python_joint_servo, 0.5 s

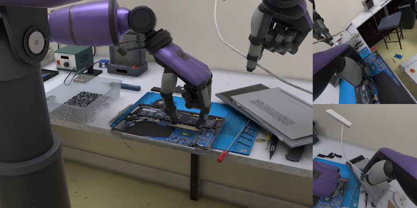R joints 38 58 -54 132 33 -75 84, 626 -286 237, 2 30 -95, 98 -21 -5, 0, tips 24 71 217, 30 93 219, 11 79 110, -18 75 98, -39 73 89. L joints 44 16 -72 93 61 -59 -26, 556 -109 46, 0 0 -100, 0 100 0, 29, tips 26 -43 218, 27 -123 220, 11 -76 130, -18 -70 115, -37 -68 104. Torso joints 608. Camera -357 -435 577, 81 38 -44, 41 -91 -3
right.servo_j([0.664, 1.017, -0.945, 2.303, 0.572, -1.305, 1.460])
right.gripper.move(0.000)
right.move_thumb(0.024, 0.071, 0.217)
right.move_index(0.030, 0.093, 0.219)
right.move_middle(0.011, 0.079, 0.110)
right.move_ring(-0.018, 0.075, 0.098)
right.move_little(-0.039, 0.073, 0.089)
left.servo_j([0.773, 0.280, -1.251, 1.621, 1.057, -1.036, -0.454])
left.gripper.move(0.029)
left.move_thumb(0.026, -0.043, 0.218)
left.move_index(0.027, -0.123, 0.220)
left.move_middle(0.011, -0.076, 0.130)
left.move_ring(-0.018, -0.070, 0.115)
left.move_little(-0.037, -0.068, 0.104)
torso.move(0.608)

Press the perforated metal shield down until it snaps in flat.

right.servo_j([0.664, 1.018, -0.944, 2.301, 0.574, -1.302, 1.458])
right.move_thumb(0.023, 0.081, 0.214)
right.move_index(0.031, 0.083, 0.216)
right.move_middle(0.011, 0.078, 0.110)
right.move_ring(-0.018, 0.075, 0.097)
right.move_little(-0.037, 0.072, 0.090)
left.servo_j([0.764, 0.278, -1.255, 1.602, 1.057, -1.021, -0.470])
left.gripper.move(0.030)
left.move_index(0.026, -0.121, 0.220)
left.move_ring(-0.018, -0.070, 0.116)
